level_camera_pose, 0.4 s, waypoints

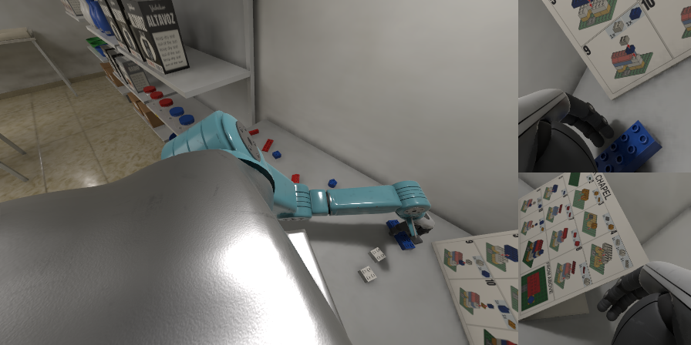R 449 346 -289, 0 100 0, 88 0 48, 51, tips 15 14 124, 21 80 125, 4 79 125. L 472 557 227, 0 100 0, -100 0 -8, 49, tips 15 -15 124, 24 -79 126, 7 -79 125. Base. Head 78 49. Camera 584, 0 75 66, 100 0 0
R612587178500600500588500548051t500500500i500500500m500500500 L618639307500600500400500492049t500500500i500500500m500500500 B500500500 E500500

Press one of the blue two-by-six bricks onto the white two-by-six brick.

R612586178500600500588500548051t500499500 L618640307500600500400500492042t500494500i500506500m500506500
